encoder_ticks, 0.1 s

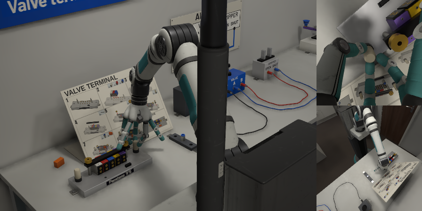R joints 19 43 86 13 60 -27, 618 -142 73, -7 22 -97, 100 2 -7, 23, tips 0 -19 146, 105 -34 137, 13 15 147, -10 17 146, -103 -33 138. Torso joints 726. Base. Camera -527 703 935, 68 -57 -45, -66 -75 -3
2264,2539,3026,2191,2728,1744,23,0,-19,146,105,-34,137,13,15,147,-10,17,146,-103,-33,138,726,0,0,2048

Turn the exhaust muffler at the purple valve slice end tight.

2245,2570,2972,2134,2793,1532,22,0,-18,147,113,-37,129,10,14,147,-11,15,147,-111,-36,130,726,0,0,2048
